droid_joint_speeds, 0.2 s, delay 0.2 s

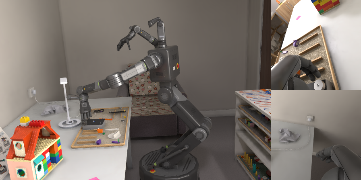R joints 105 61 -63 102 -82 83 -133, 462 -226 478, -5 41 -91, 99 12 0, 96, tips 15 -12 123, 21 106 124, 4 106 125, -13 107 122, -28 104 102. L joints 65 62 -80 71 58 -100 138, 414 570 57, 0 0 -100, 61 -79 0, 34, tips 15 -23 124, 23 -71 126, 6 -72 125, -10 -40 66, -22 -39 60. Torso joints 284. Base. Camera -648 1992 696, 41 -88 -24, -91 -40 -7

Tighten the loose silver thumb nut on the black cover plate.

[0.00, 0.00, 0.00, 0.00, 0.00, 0.00, 0.00, 0.00, 0.000, 0.000, 0.000, 0.000, 0.000, 0.000, 0.000, 0.000, 0.000, 0.000, 0.000, 0.000, 0.000, 0.000, 0.000, 0.00, 0.00, 0.00, 0.00, 0.00, 0.00, 0.00, 0.71, -0.001, -0.019, 0.000, 0.000, 0.030, 0.000, 0.000, 0.028, 0.000, 0.000, 0.000, 0.000, 0.000, 0.000, 0.000, 0.000, 0.000, 0.000, 0.00]
